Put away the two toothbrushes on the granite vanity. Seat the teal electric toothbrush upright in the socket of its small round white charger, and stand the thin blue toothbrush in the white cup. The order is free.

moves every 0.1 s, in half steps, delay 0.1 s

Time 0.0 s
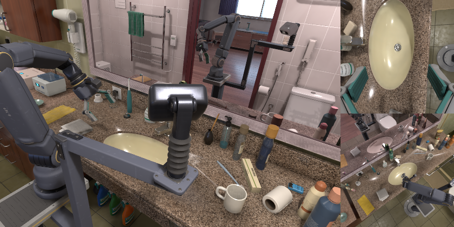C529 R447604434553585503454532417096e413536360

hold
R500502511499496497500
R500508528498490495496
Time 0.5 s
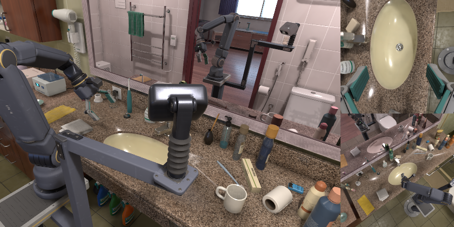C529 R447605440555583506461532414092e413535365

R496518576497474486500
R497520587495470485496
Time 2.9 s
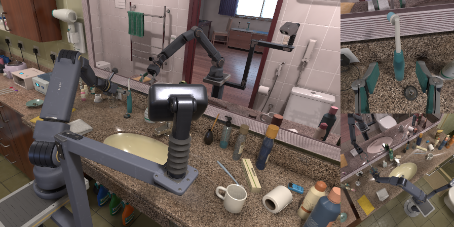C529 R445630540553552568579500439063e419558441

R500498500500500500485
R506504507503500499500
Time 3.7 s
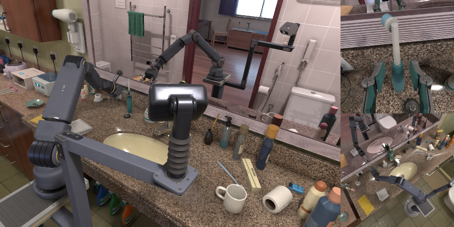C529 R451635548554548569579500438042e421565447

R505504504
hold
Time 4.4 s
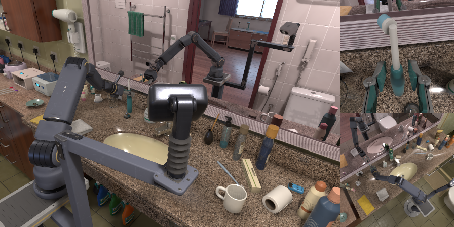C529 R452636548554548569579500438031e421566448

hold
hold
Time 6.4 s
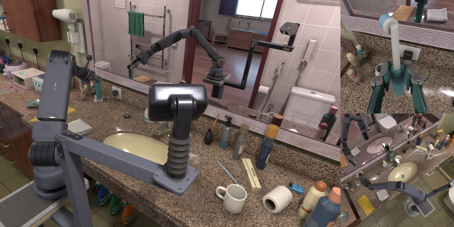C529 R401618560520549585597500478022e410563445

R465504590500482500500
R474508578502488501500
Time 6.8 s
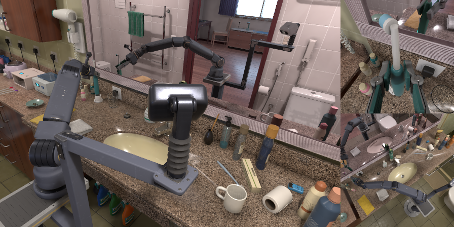C529 R394620576512549586599500487022e409582456

R496514533
R498508516
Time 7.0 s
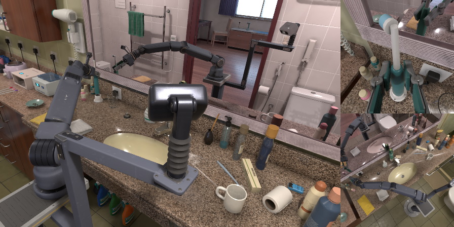C529 R394622580512549586599500487022e408589459

hold
hold
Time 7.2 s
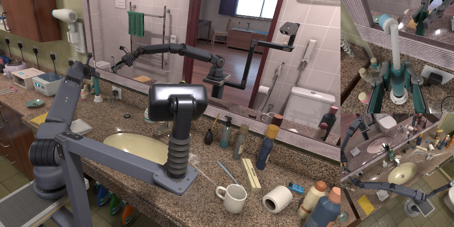C529 R394622581512549587599500487022e407591459

R502500501
hold
hold
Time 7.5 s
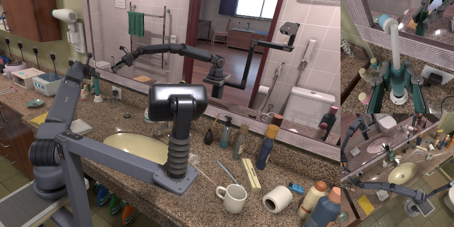C529 R394622581512549587599500487022e407591460

hold
R500504500
R501508498
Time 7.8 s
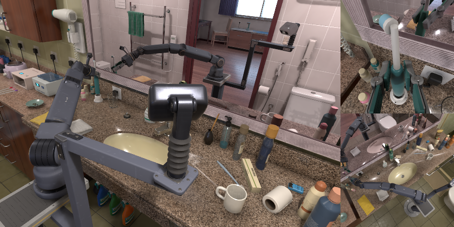C529 R394622581512549587599500487022e407591460

R501512498500498500500
R501510498
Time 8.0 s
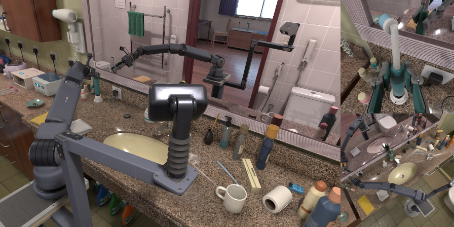C529 R394623580512549587599500487022e408590459

R498510499
R498510499
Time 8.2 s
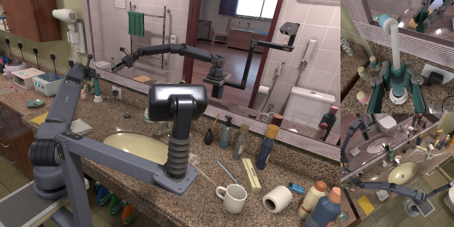C529 R394625580511548587599500487022e408590459

R500512500
R500512500
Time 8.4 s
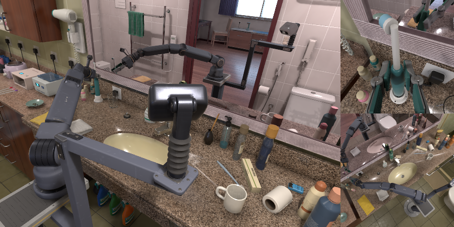C529 R394626580511549587599500487022e408591460

R500512500
R500510500
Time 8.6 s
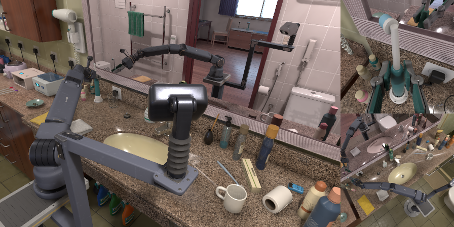C529 R394627580511549587599500487022e407591460

R500510500
R500510500
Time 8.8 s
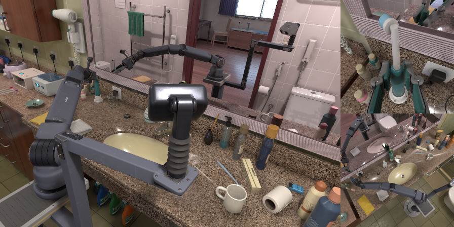C529 R394628580511549587599500487022e407591460

R500512500
R500512500
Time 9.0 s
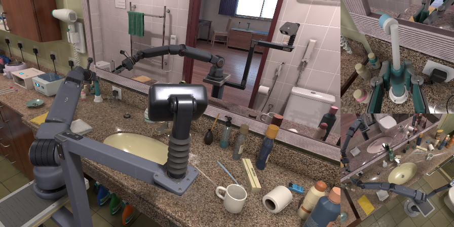C529 R394630580511549587599500487022e407592460

R500510500
R500510500
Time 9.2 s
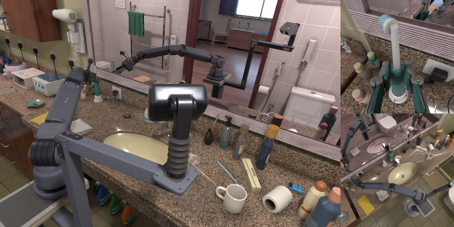C529 R394631580511549587599500487022e407592460

R500510500
R498508499
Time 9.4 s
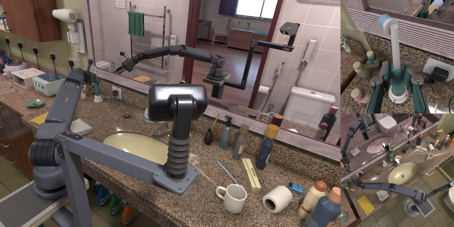C529 R394632580511549587599500487022e407593460

R498506499
R500506500
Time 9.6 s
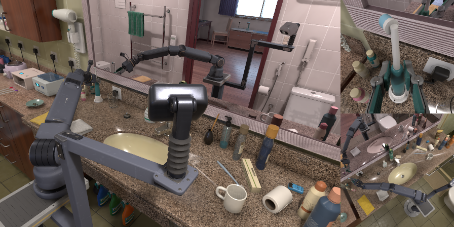C529 R394633580511549587599500487022e407593460

R500508500
R500500500
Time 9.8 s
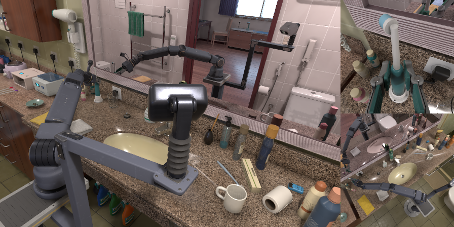C529 R394633580511548587599500487022e407593460

hold
hold
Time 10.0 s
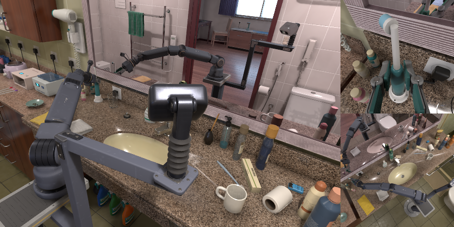C529 R393633580511548587599500487022e407593460

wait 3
R502500501500500500530
hold
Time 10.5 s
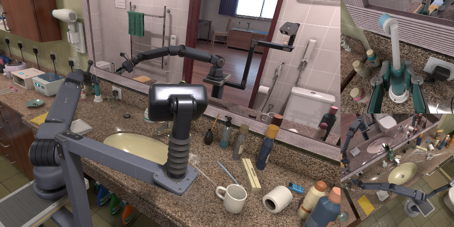C529 R394633580511549587599500487022e407593460

hold
hold
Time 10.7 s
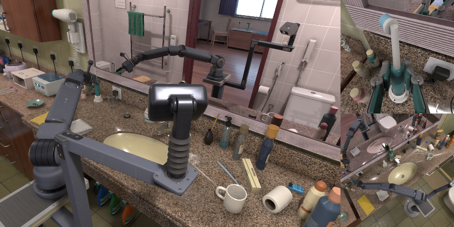C529 R394633581511549587599500487026e407593460

hold
hold
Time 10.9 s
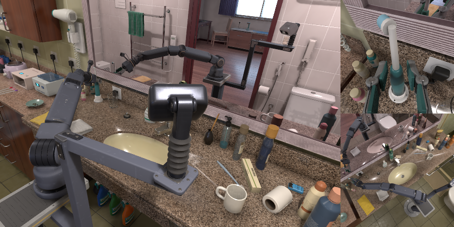C529 R394633581511549587599500487042e407593460

hold
hold
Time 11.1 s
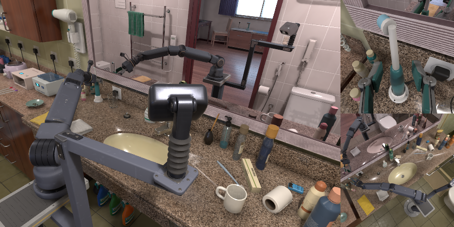C529 R394633581511549587599500487052e407593460

hold
hold
R497494486
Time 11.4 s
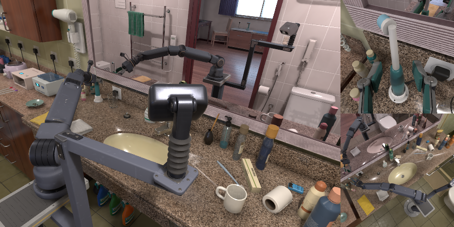C529 R394633581511549587599500487052e407593460

R494486470
R495478457
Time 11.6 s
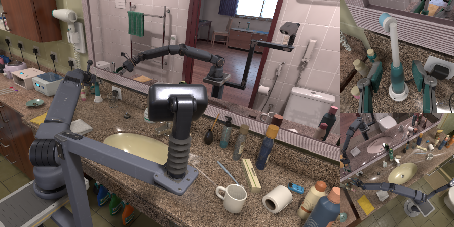C529 R393631577511548587599500487052e407587458

R495476447
R502476439
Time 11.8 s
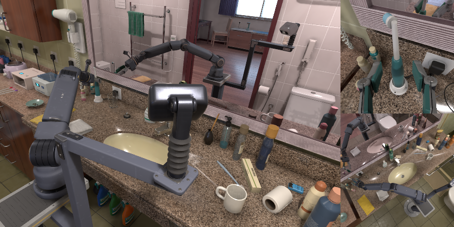C529 R392629572511548587599500488052e406578454

R515478433497502501500
R531482431496504500500
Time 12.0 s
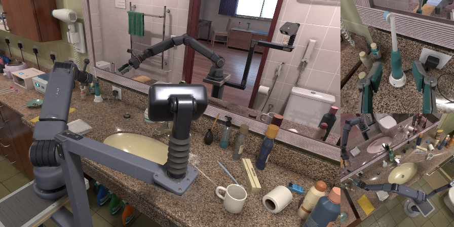C529 R394626564511548587599500487052e405569449

R546486430496504500500
R559492431494504500500
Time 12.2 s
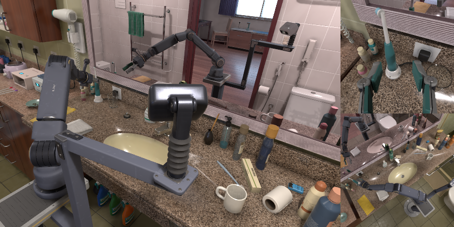C529 R398624557512550586599500486052e406561443

R570498430493506502500
R578500431493506502500
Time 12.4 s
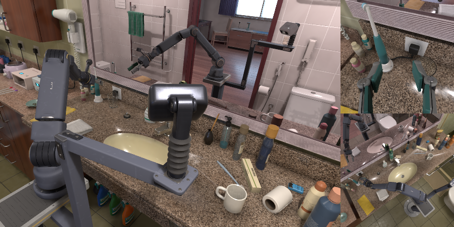C529 R406624549514552585599500484052e410555438

R580500432493506502503
R580500432493506502500
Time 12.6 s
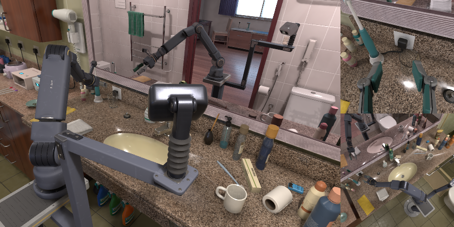C529 R414624541515554583598501482052e414551433

R580500430493506502500
R582500433493506502500
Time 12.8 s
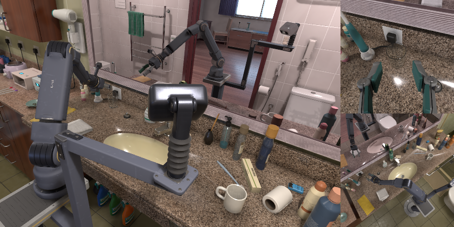C529 R423623533516556581598501479053e419547428

R582500433493506502500
R582500433491506501500
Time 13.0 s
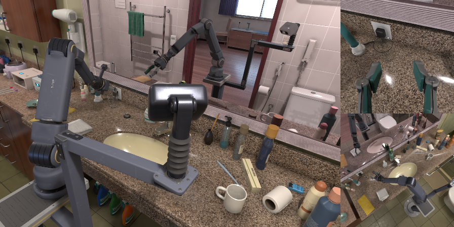C529 R432623526518558580597501477055e423544422

R580500432492506499500
R580500432494506500500
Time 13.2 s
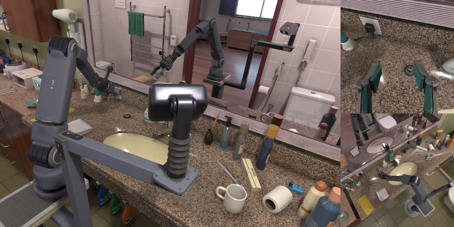C529 R441623518520560577597501475055e426541417

R582498433493506502500
R582498433493506502500
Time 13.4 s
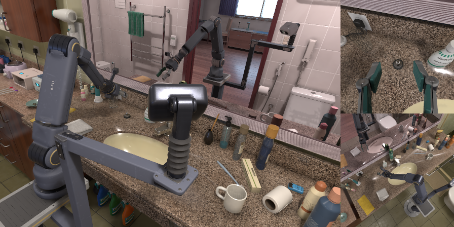C529 R449623510521562576596501473055e430539411

R580500432493506502503
R582500433493506502500e540494447
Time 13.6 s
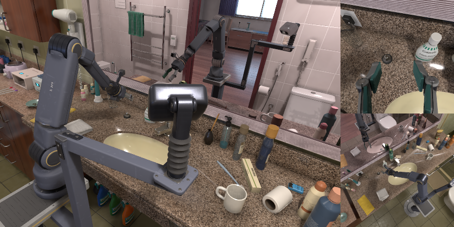C529 R458623503522564574596500471055e434538405

R582502433493506502500e542498447
R583502434493508502500e534500451
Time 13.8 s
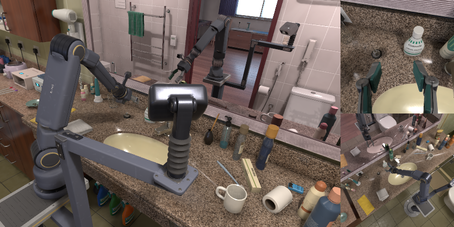C529 R466623495523566571595500469055e438538399

R585504434493508502500
R586504437492506503500
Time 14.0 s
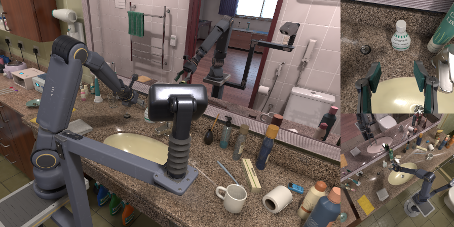C529 R475623488525568569594500466058e441538394

R588506439490506505500
R588508439490506505500e506502490
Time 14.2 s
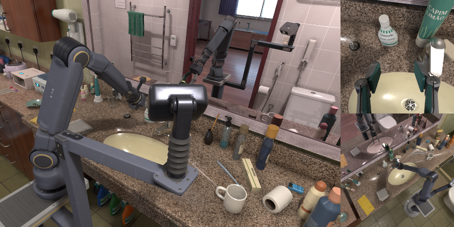C529 R485624481524571566594501465058e443538391

R586508439490506503500e509502493
R586508439490508503500e514504497
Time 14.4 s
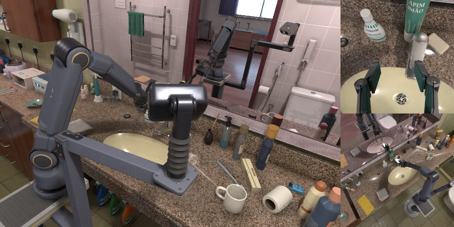C529 R494625474525574563593501463058e445539390

R586510439490508503500e516506502
R585508441490506503500e523510502
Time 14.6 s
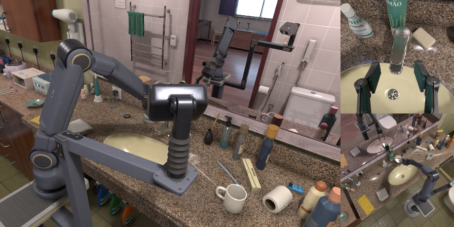C529 R504626467525576560592501460058e446539390

R586508439490506505500e528512504
R586508439490506505500e529514509
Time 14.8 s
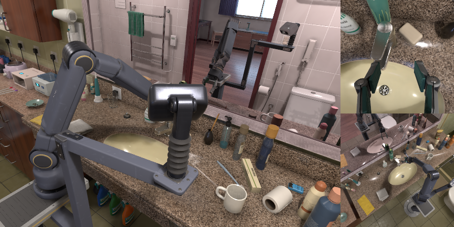C529 R513627460525579556591501458058e450541390

R585508441490506503500e531516514
R585510441490506503500e535520514
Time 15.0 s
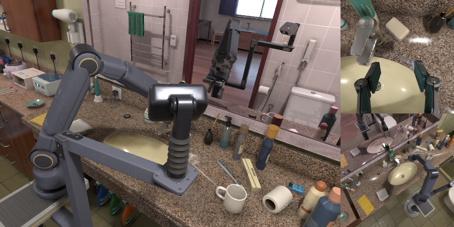C529 R522627454525581553590501457058e453543391

R585510441490506503500e539524515
R586514443492508503500e543528517
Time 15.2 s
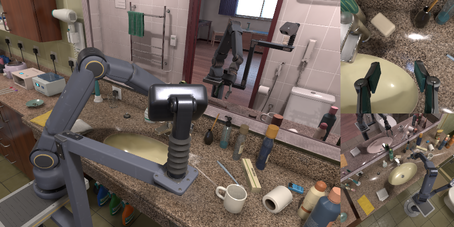C529 R532629447524583550589501455058e458545393

R585518445493508502500e546534514
R583524446496506500500e551540507
